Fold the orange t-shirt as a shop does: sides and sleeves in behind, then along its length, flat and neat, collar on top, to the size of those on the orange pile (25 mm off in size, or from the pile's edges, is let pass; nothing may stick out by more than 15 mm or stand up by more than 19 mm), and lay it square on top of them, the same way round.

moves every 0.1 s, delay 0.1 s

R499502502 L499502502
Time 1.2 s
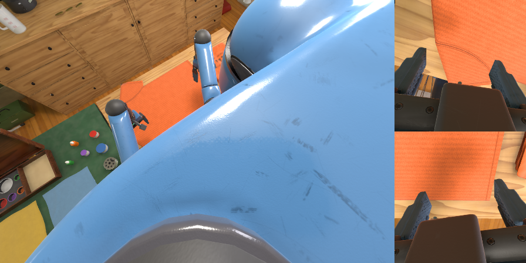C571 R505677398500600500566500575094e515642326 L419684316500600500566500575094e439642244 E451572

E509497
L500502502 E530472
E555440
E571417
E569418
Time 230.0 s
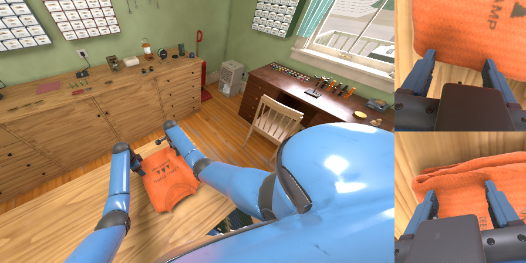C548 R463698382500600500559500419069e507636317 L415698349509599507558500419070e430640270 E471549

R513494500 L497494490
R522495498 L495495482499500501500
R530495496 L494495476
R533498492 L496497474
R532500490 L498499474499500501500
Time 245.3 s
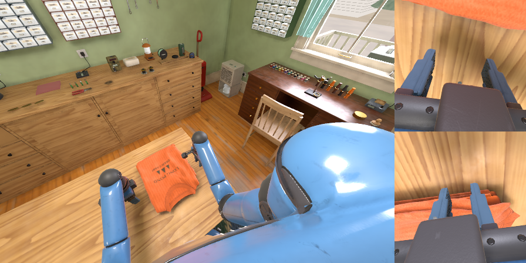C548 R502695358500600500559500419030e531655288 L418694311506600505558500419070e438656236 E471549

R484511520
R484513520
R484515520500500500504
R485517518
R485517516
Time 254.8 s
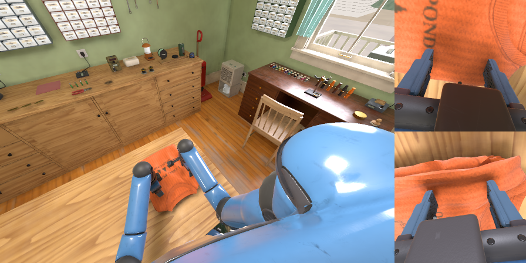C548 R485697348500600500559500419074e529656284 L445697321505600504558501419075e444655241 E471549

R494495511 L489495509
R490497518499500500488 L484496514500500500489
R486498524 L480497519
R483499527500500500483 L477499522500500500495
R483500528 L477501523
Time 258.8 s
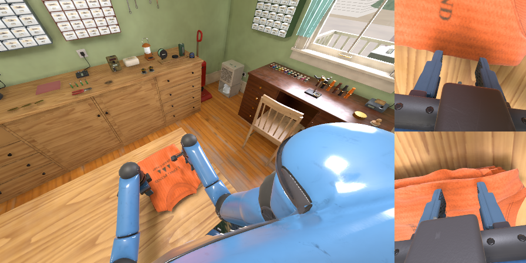C548 R491693353500600500558500419048e528655287 L433694318506600505558501419050e441655240 E471549

R525502505 L477501490
R522503503 L479502492
R520503502 L481503494
R517503501 L484503495
R514504500 L487502496
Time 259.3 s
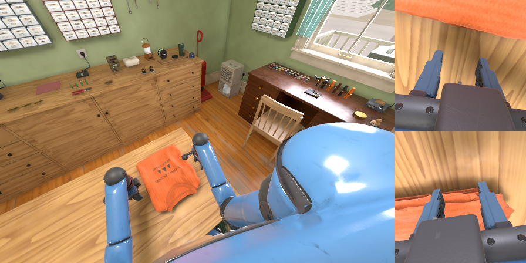C548 R504694354500600500558500419051e533656284 L421694312506600505558500419050e439656237 E471549

R511504500 L490502497
R506503501 L494502499
L498502501
hold
hold
R497501500500500500497 L499501506
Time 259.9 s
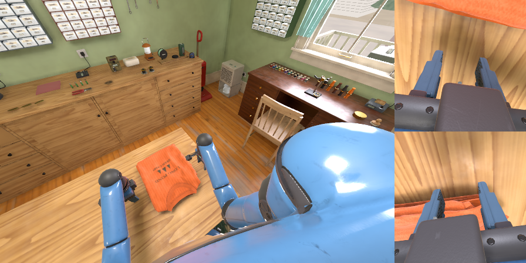C548 R508694354500600500558500419051e534657283 L418694311506600505558500419050e438656236 E471549

R494500499500500500493 L498500511500500500495
R492500498 L498500515
R491500497499500500488 L498501518500500499491
R490500497 L497500520
R488500497500500500495 L496500522500500500495
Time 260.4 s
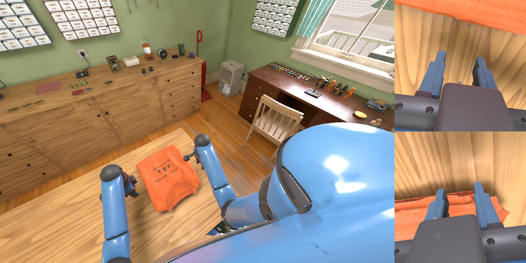C548 R505694353500600500558500419039e533657283 L417693317506600505558500419041e437654241 E471549

R487500496 L496500525
R486500495500500500495 L496500527501500500496
R485501495 L496501528501500499500
R484502495500500500493 L496502530500500499494
R481503494 L495501532
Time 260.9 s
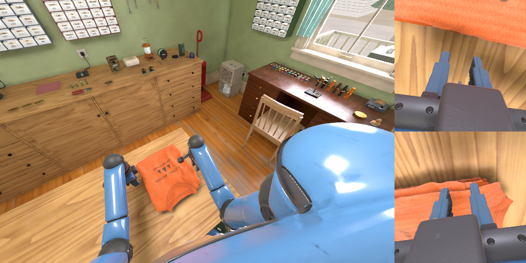C548 R497693350500600500558500419029e532656283 L415693330507600505558500419032e433650253 E471549

R479503493500500501495 L495501535501500500495
R479504493 L495503538
R481505494499500500497 L495504540501500500496
R485506495 L495504538
R490507497 L495505534501500499500
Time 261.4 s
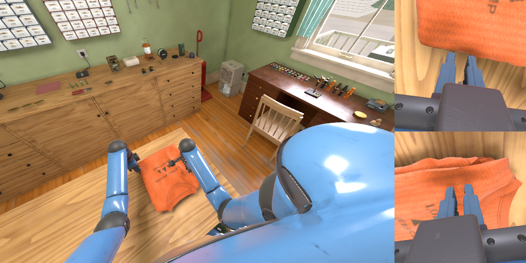C548 R487694346500600500558500419014e529656283 L413693349507600505558500419017e429639271 E471549

R495508499 L496506526
R498510500 L497506519
R500513501 L499509511
R500514501 L499513506501500500497
R500515501 L499517503
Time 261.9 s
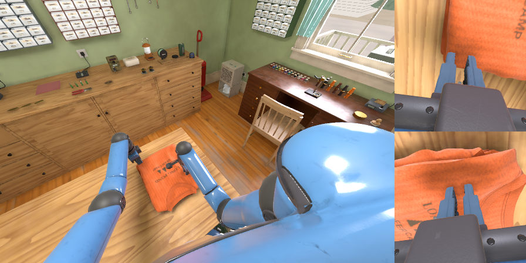C548 R484698344500600499558499419014e529656282 L411696361508599506558500419017e427627283 E471549

R500514501 L499519503
R500513501 L499519503
R500511501 L499517503
L499511503
hold
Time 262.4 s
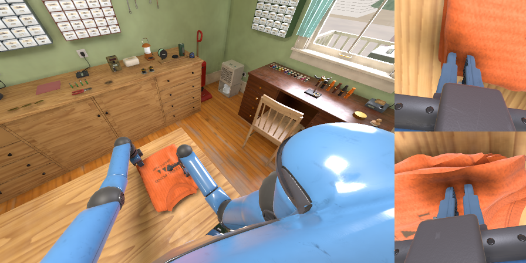C548 R484704344500600499558499419014e530656282 L411704361508599507558501419014e426625285 E471549

hold
R499504501500500500500
hold
hold
hold
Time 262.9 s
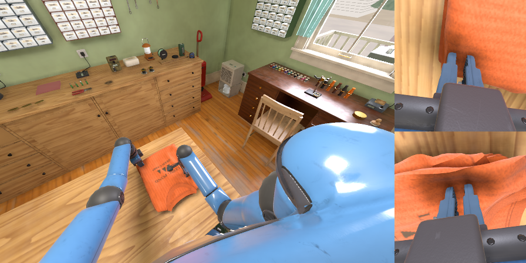C548 R484704344500600500558500419014e530656282 L411704361508599507558501419014e426625285 E471549

hold
R500499502 L500499503
R500494502 L500493503
R500490501 L499488502
R499487501 L499485502
R499486501 L499485501
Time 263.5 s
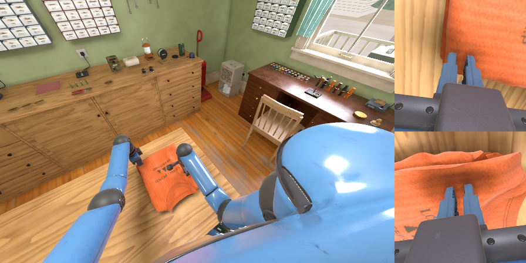C549 R484700344500600500558500419014e530656282 L411699361508599507558501419014e426627283 E471549

R500487502500500500505 L499486500499500500511
R502489503501500501500 L498489493
R505491506501500501521 L497491484499500500528
R512493510502500501500 L496492474
R517494514503500502519 L496493468500500501540
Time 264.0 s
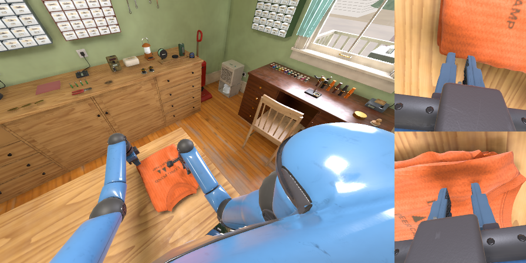C549 R486693346499600501559502419035e529656282 L410691355508599506558500419023e427632278 E471549

R520495516503500502500 L496496467
R521496517503500502515 L496498469500500501522
R520497517503500502500 L496499471502500502500
R518497515503500502511 L496500473503500502510
R517497513502500501500 L496501474503500502500
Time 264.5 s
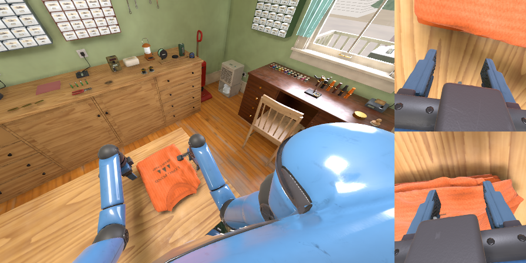C548 R497690354494600507558509419070e532656282 L408688337505599509558505419074e430645261 E471549

R517498512502500501508 L496501475503500502508
R516498511503500502500 L497501476502500502500
R515499510503500502507 L497501479502500502505
R514500509 L498502482502500501500
R512501507501500500504 L498502484502500501504
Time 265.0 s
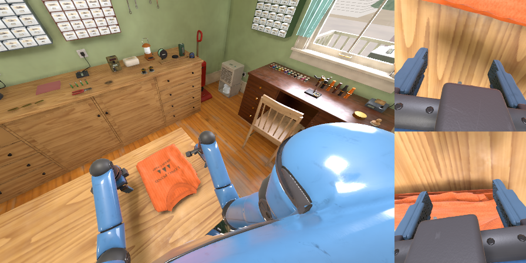C548 R506688360491599512558515420090e535657282 L406687324501599515558512419090e433652246 E471549

R510501506502501501500 L498502487502500501500
R507501505 L498502490
R504501504 L499502495
hold
L500502501
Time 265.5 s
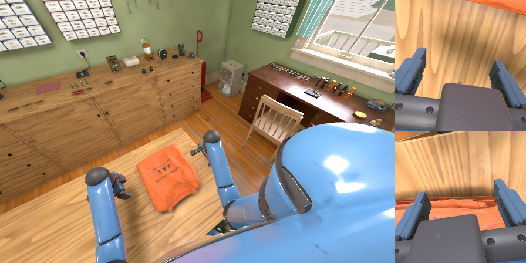C548 R510687362490599514557517420094e536657282 L406687318501598518558514420094e435655239 E471549

hold
hold
R500497501e501496497 L500497501e502496496
R500490501e501488497 L500490501e502489496
R499483501e501482497 L500483501e502483497
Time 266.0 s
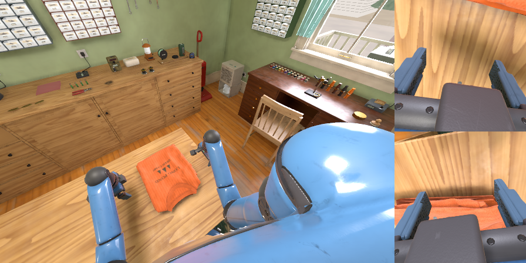C548 R510687362490599514557517420094e536658282 L406687318501598517558514420094e435656239 E471549

R499478501e501480498 L500478501e501480498
R500476501e501480498 L499476502e501480498
R500479501e501480498 L499479502e501481498
R500482501e501481497 L500482501e502481497
R500484501e501481496 L500483501e502481496
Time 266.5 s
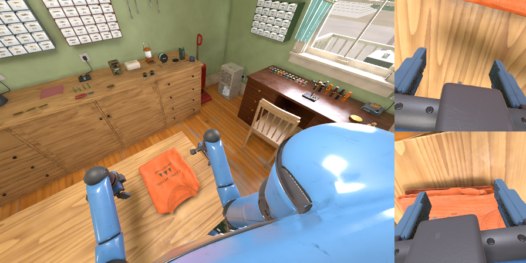C548 R510685362490599514557517420094e535658283 L406686318501598517558514420094e435656240 E471549

R500483501e501481496 L499482502e502481496
R500485501e501481496 L499485502e502481496
R499491501e502484495 L500491501e503485494
hold
hold
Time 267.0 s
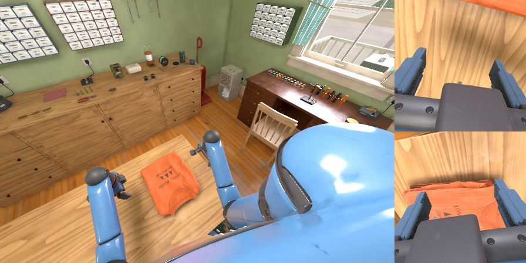C548 R510687362490599514557517420094e535657282 L406688318501598517558514420094e435655239 E471549

R500502502
hold
hold
hold
hold
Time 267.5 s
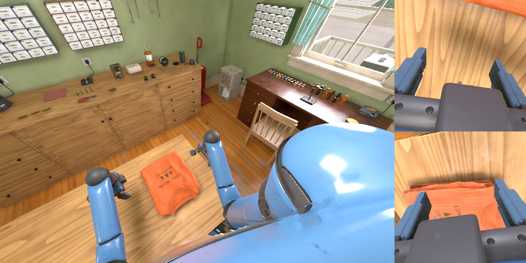C548 R510687362490599514557517420094e536657282 L406688318501598517558514420094e435655239 E471549

hold
hold
hold
hold
hold
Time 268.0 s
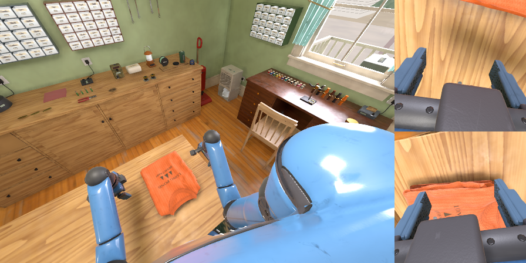C548 R510687362490599514557517420094e536657282 L406687318501598517558514420094e435655239 E471549

done
